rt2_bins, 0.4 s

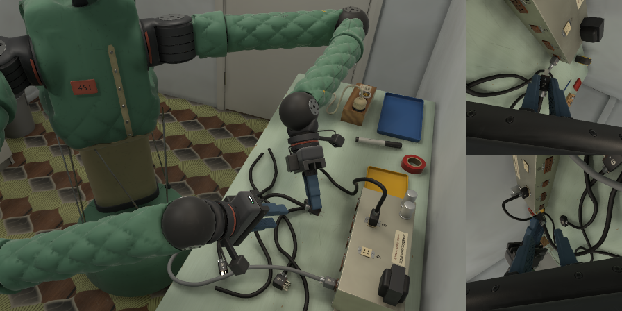R 752 261 160, -14 87 -47, -11 -48 -87, 32. L 724 375 122, 73 -12 -67, 64 -20 74, 15. Camera 1188 -7 771, -69 28 -66, 37 93 1

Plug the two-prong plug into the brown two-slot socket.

0 136 118 130 91 84 140 181 135 133 115 178 159 117 255
